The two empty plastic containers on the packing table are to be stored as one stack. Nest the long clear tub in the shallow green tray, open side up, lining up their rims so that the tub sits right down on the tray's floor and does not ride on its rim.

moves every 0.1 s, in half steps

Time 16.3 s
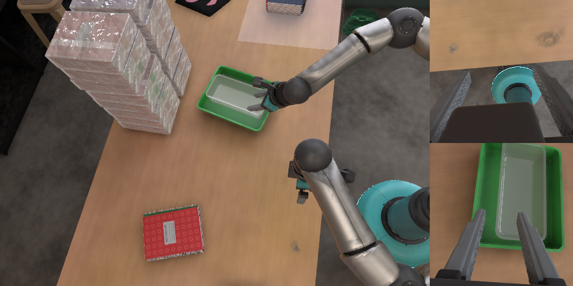C566 R490725378448578534548493588040e581657379 L520705302500600501523499597080e549657241

hold
hold
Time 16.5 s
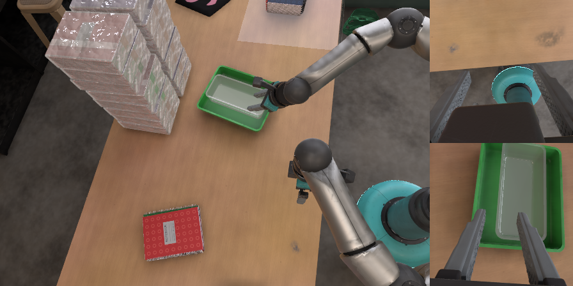C566 R490725378448578534548493588040e581657379 L520705302500600501523499597080e549657241

hold
hold
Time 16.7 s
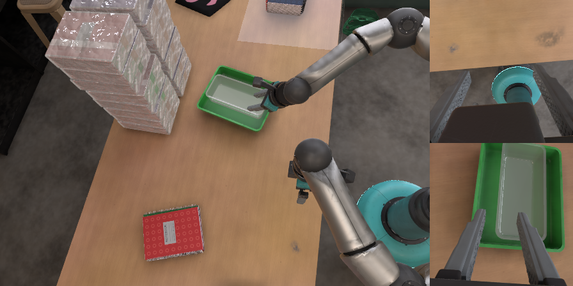C566 R490725378448578534548493588040e581657379 L520705302500600501523499597080e549657241

hold
hold
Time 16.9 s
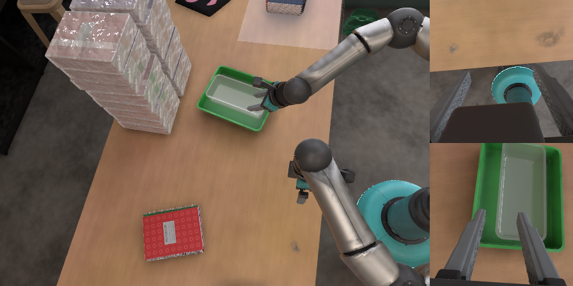C566 R490725378448578534548493588040e581657379 L520705302500600501523499597080e549657241

done
